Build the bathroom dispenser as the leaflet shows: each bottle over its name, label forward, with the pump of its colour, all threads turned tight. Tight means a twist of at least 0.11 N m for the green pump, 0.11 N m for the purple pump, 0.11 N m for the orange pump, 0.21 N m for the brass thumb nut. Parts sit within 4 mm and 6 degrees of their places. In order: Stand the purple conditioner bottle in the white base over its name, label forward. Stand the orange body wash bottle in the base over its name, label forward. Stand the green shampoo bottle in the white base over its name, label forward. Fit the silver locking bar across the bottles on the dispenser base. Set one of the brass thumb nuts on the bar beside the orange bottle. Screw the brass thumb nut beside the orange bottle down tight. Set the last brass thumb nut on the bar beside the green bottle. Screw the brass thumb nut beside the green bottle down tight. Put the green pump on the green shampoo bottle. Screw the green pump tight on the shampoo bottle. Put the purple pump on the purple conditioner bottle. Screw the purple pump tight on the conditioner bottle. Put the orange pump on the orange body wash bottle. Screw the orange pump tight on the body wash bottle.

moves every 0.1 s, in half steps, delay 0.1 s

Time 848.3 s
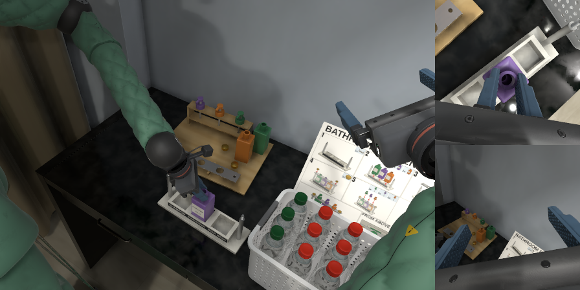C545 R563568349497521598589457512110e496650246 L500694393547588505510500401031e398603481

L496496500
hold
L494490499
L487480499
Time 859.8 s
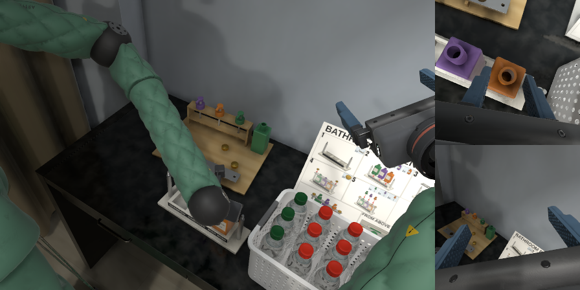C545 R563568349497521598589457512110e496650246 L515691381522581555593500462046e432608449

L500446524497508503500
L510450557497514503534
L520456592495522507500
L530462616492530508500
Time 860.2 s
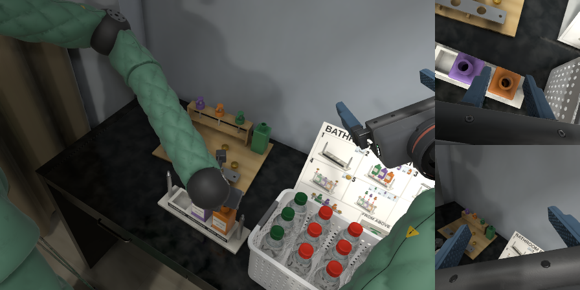C545 R563568349497521598589457512110e496650246 L515680386524582552590501457046e430601456

L536468630492536508500
L536474630492538508500
L539480633493538506500e453440567
L540486632492538503500e455448557
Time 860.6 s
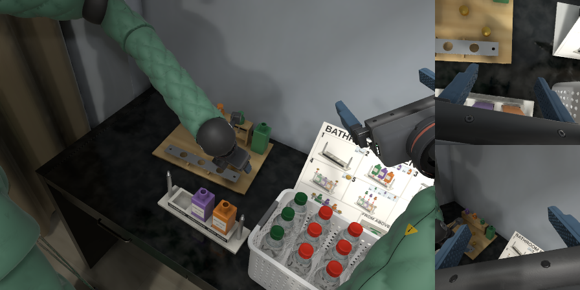C545 R563568349497521598589457512110e496650246 L523674411530586541577503437080e421587473

L540490632495538502500
L542494632495540502500
L543502631496540500500
L544508627496536498500
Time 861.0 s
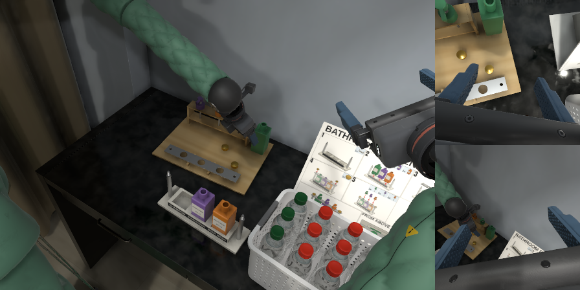C545 R563568349497521598589457512110e496650246 L532673439537588528556502417080e410577485

L541516615497530497500
L538520591499522497500
L529524559
L520524533500504500500
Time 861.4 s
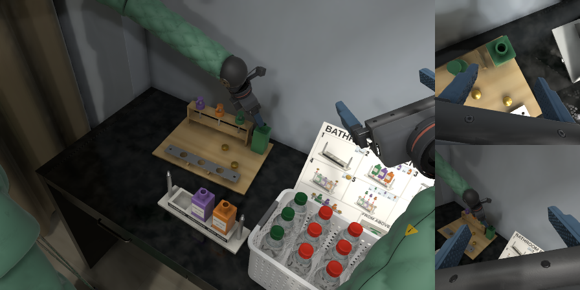C545 R563568349497521598589457512110e496650246 L541676463543589517537500407080e407575488

L508514512
hold
L496496498501500498500
hold
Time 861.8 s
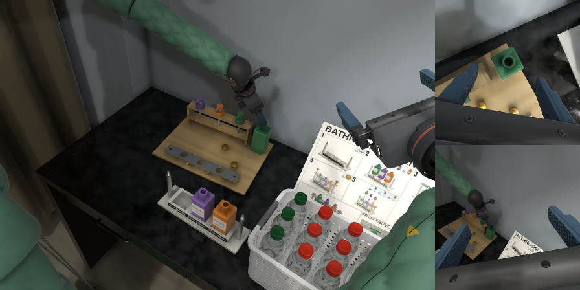C545 R563568349497521598589457512110e496650246 L544680468543589516535500406080e408577486

hold
L502508501500500500464
L510522502e526518476
L517538505e532532466
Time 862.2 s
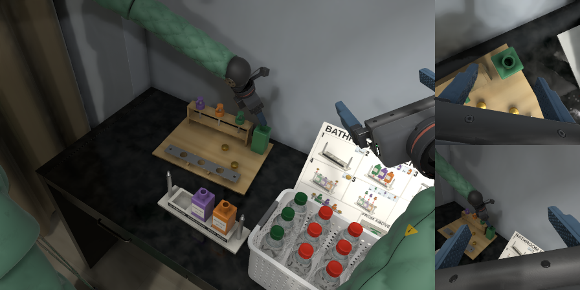C545 R563568349497521598589457512110e496650246 L545681468544588516535500406080e408578486

L521546507e538540460
L519548506e536542459
L515534506e531534465
L511526505e527528468
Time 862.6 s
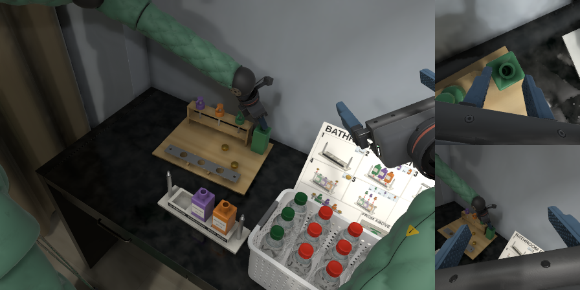C545 R563568349497521598589457512110e496650246 L549690469543589516535500406044e413583480

L507518503
L503508503
L498500499
hold
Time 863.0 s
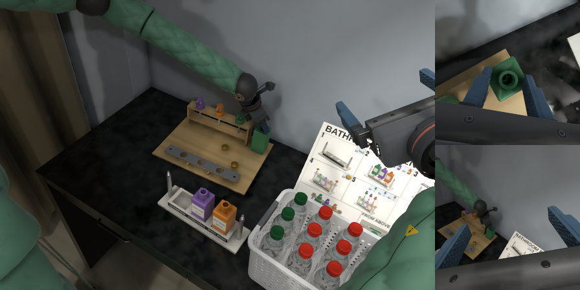C545 R563568349497521598589457512110e496650246 L552695470543589516535500406044e416586477

hold
L498496499500500500460
L498496499500500500460
L496496498500500500460
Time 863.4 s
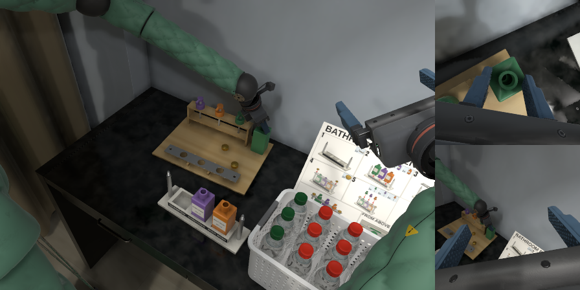C545 R563568349497521598589457512110e496650246 L552695470544589516535500406044e416586477

L496496498500500500464
hold
hold
L496494498
L496480498
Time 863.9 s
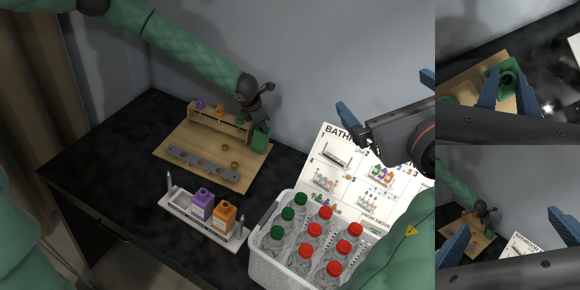C545 R563568349497521598589457512110e496650246 L552695470543589516535500406023e416586477

L497458501
L497428501
L493410497
L481396489498494499500
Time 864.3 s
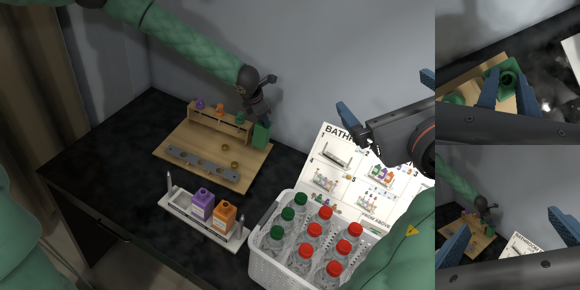C545 R563568349497521598589457512110e496650246 L552686470543589516535500406023e415582480

L464392477497486503500e486442527
L437406459494474504500e479450528
L415428440492464508500e474466524
L393450426492458508500e473482521
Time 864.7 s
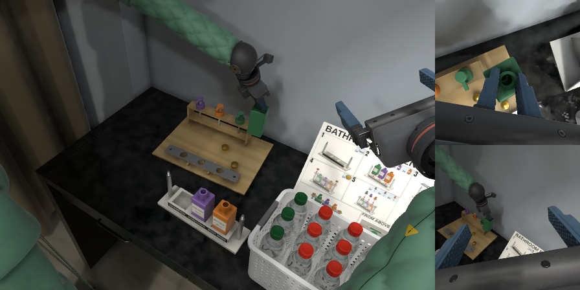C545 R563568349497521598589457512110e496650246 L543666464539590519547498412023e409569487

L385464418492456508500e475490517
L381484414494454508500
L381494412495452507500
L386506408498448505500
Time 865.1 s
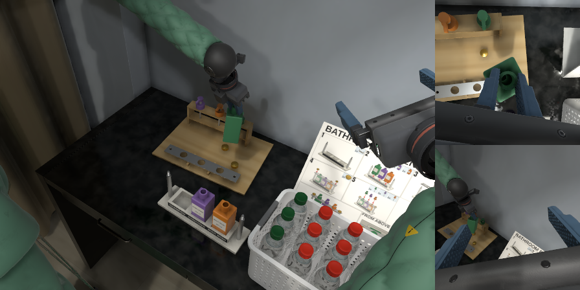C545 R563568349497521598589457512110e496650246 L519660447527593526573498431023e402566493

L391514406499444506500e508544486
L398526400502434505500e526558472
L408540396505426504500e543578453
L429558394510418502500e556600433
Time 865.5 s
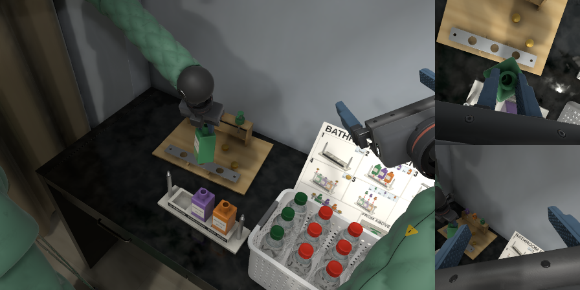C545 R563568349497521598589457512110e496650246 L498664427511593535595501469023e402574491

L441572397515416500500e558614419
L451576413516432498500e545606424
L456572430512452499500
L470554458507476499500
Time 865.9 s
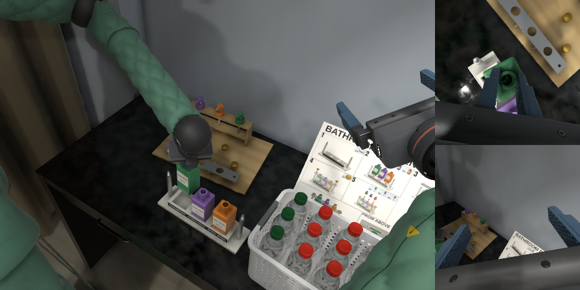C545 R563568349497521598589457512110e496650246 L486679408490589544598501521023e411595477

L480538480
L491520491
hold
hold
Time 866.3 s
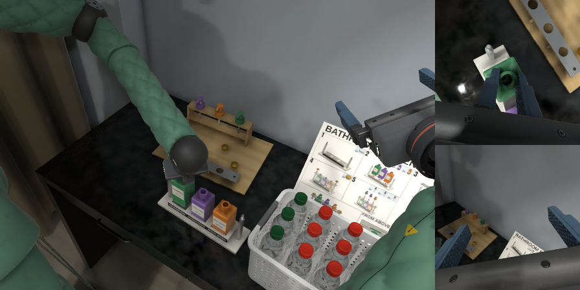C545 R563568349497521598589457512110e496650246 L483687404487588545596500527023e412603472

hold
L498498499
L498500499
L498504499498498499500
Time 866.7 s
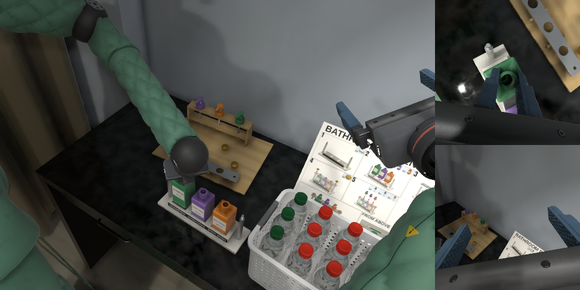C545 R563568349497521598589457512110e496650246 L484687404487588545596500527023e412603472

L496506498
L496508500500500500500
L497508501
L498506499
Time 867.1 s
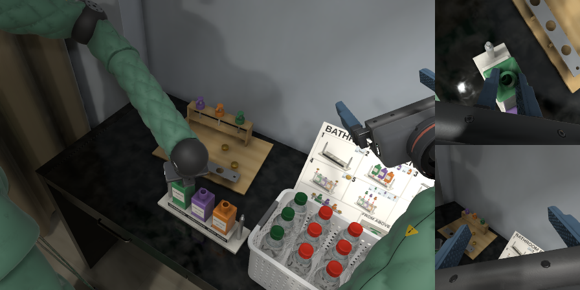C545 R563568349497521598589457512110e496650246 L483689404487589544596500528023e411605471

L498506499
L498506499
L498508499
L498508499
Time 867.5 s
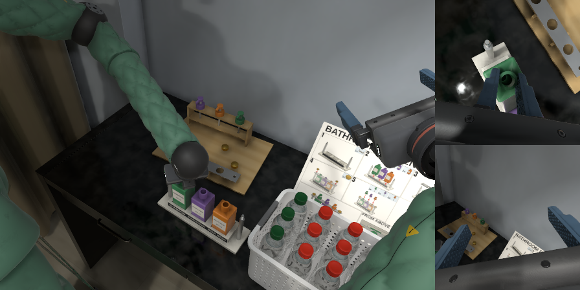C545 R563568349497521598589457512110e496650246 L484692404487589545596500527023e411606471

L498508499
L498506499
L496504498
hold
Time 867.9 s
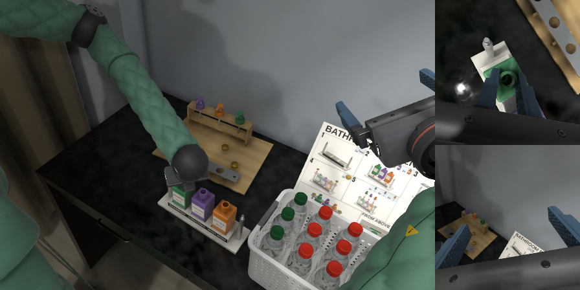C545 R563568349497521598589457512110e496650246 L484694404487589545596500527023e411607470

L498496499
hold
hold
hold
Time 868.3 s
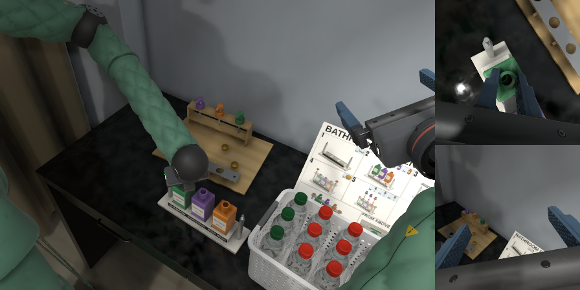C545 R563568349497521598589457512110e496650246 L484694404487588545596500527023e411607470

hold
hold
L496498498498500499523
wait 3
L497496501
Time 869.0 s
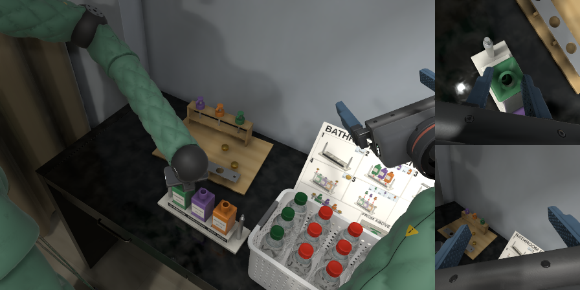C545 R563568349497521598589457512110e496650246 L484694404487589544596500527046e411607470

hold
L499490497
L500478489
L501468487
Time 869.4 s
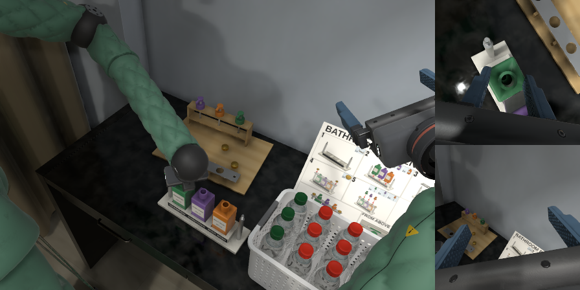C545 R563568349497521598589457512110e496650246 L484693404487589544596500527046e411607470

L502462490500502500500
L501468507495512502500
L500478530487530505500
L498492554480552506500
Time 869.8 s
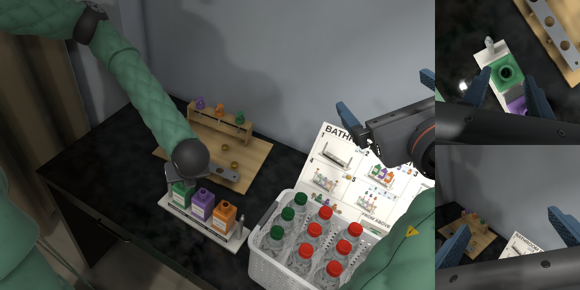C545 R563568349497521598589457512110e496650246 L485687402488589543597501524046e412604471

L500504564473576508500
L500512568470590504540
L500514568471596500540e434438565
L499516567476600496538e435440559
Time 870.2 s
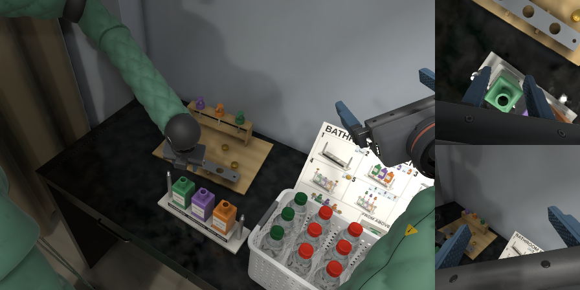C545 R563568349497521598589457512110e496650246 L485688415502596529596506474052e401593484

L502518564481600489500e436448550
L501520566486600483500
L500520564492596479500
L501520562496594474500
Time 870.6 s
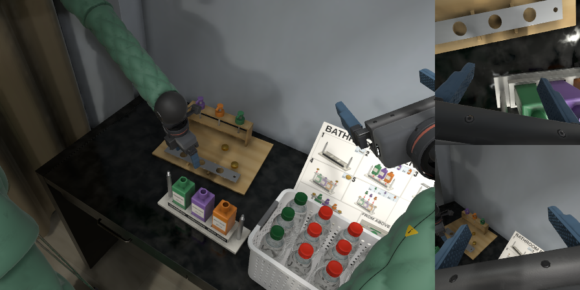C545 R563568349497521598589457512110e496650246 L486692429521598507554494416090e387581496

L503524563500594470500
L503524563505590465500
L504530561508584462500
L506530555507570464500
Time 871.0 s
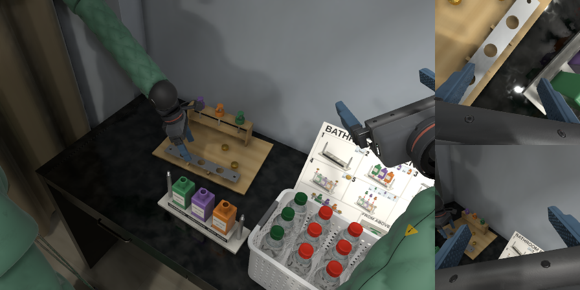C545 R563568349497521598589457512110e496650246 L487698441538591486488490401090e378572502

L507530538506542476500
L507524523503520488500e568466480
L502514505e556478481
Le538480488
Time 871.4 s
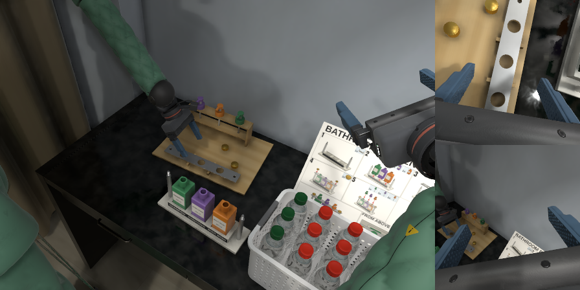C545 R563568349497521598589457512110e496650246 L489704450548584474454499411090e384565501

hold
hold
L502506495500500500468e542490484
L509522489e557502475
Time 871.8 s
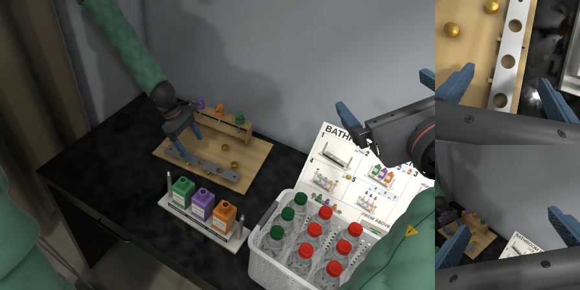C545 R563568349497521598589457512110e497651246 L489705451548584474454499411090e386564500

L519538482e561516470
L523548477e561534466
L522546479e561530466
L519534487503500499500e558518467
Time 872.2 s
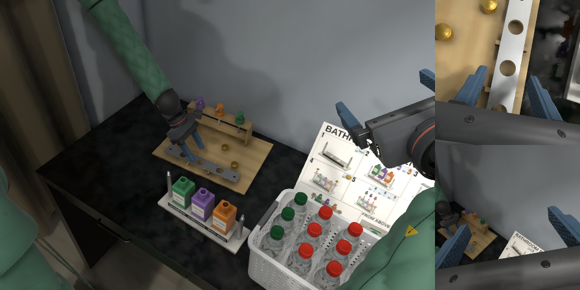C545 R563568349497521598589457512110e496650246 L493712448547584474453499412058e393569496

L511528490e552512471
L509518491
L502510495
hold
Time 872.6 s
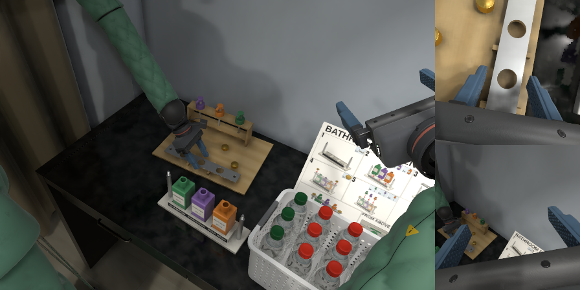C545 R563568349497521598589457512110e496650246 L497719446547584475453500412058e399573493

hold
hold
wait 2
L495498496
hold
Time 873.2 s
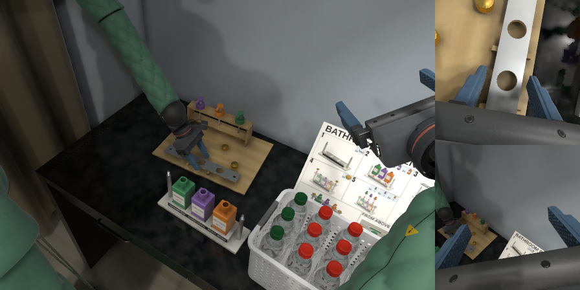C545 R563568349497521598589457512110e496650246 L497719446548584475453500412058e399574492

hold
hold
L496498498500500500460
L496498498500500500460
L496498498498500499460
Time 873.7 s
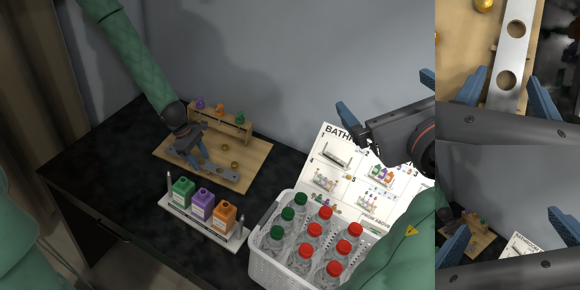C545 R563568349497521598589457512110e496650246 L497719446548584475453500412058e399574492

hold
L495496498500500500500
hold
L495498498500500500460
